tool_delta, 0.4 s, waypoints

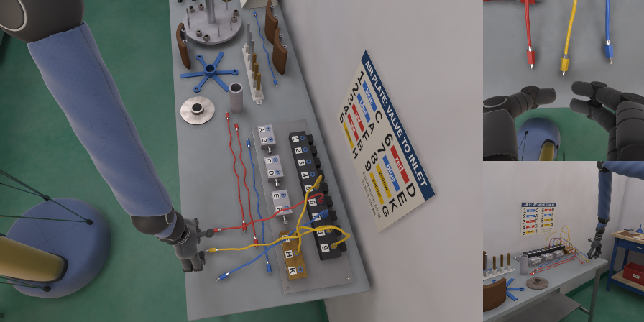R -154 990 212, 12 99 1, 7 0 -100, 21, tips 0 -22 159, 15 21 160, -15 21 160. Base. Camera 1041, -1 88 47, 100 1 0

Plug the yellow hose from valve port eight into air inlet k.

R555500539499501505501t500500500i500501500m500500500 B500500500
